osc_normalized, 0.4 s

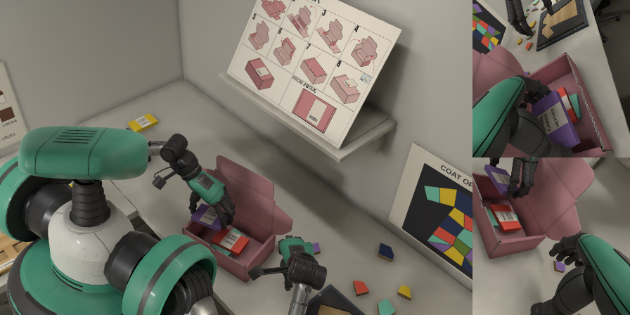R 349 -290 931, 14 10 -98, 78 60 17, 78, tips 15 0 124, 21 93 125, 4 93 125, -13 94 121, -27 92 108. L 384 -27 910, 0 0 -100, -13 99 0, 84, tips 15 1 125, 21 -98 126, 4 -98 125, -13 -98 122, -28 -94 107. Base. Camera -324 -610 1972, 60 42 -68, 58 -82 0

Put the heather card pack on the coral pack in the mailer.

[0.000, 0.000, 0.000, 0.000, 0.000, 0.000, -0.64, 0.000, 0.000, 0.000, 0.000, 0.000, 0.000, 0.000, 0.000, 0.000, 0.000, 0.000, 0.000, 0.000, 0.000, 0.000, 0.056, -0.270, -0.282, 0.001, -0.001, -0.090, -0.45, 0.000, 0.000, 0.000, 0.000, 0.000, 0.000, 0.000, 0.000, 0.000, 0.000, 0.000, 0.000, 0.000, 0.000, 0.000, 0.000, 0.000, 0.000]
